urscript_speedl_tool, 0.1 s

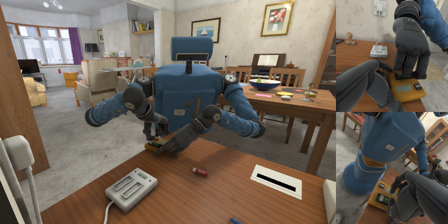R -50 317 572, 0 100 0, 68 0 73, 3, tips 17 32 107, 25 60 109, 6 44 75, -13 40 66. L -5 352 568, -59 73 36, 47 -5 88, 71, tips 17 13 122, 29 -105 124, 6 -44 75, -13 -40 67. Camera 1108, 0 33 94, 100 1 0

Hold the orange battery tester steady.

speedl(in_tool([0.000, 0.000, 0.000, 0.00, 0.00, 0.00]), a=5) # right
rq_move(246) # right
set_thumb([0.000, 0.000, 0.000]) # right
set_index([0.000, 0.000, 0.000]) # right
set_middle([0.000, 0.000, 0.000]) # right
set_ring([0.000, 0.000, 0.000]) # right
speedl(in_tool([0.000, 0.000, 0.000, 0.00, 0.00, 0.00]), a=5) # left
rq_move(67) # left
set_thumb([0.000, 0.000, 0.000]) # left
set_index([-0.001, 0.020, 0.005]) # left
set_middle([0.000, 0.000, 0.000]) # left
set_ring([0.000, 0.000, 0.000]) # left
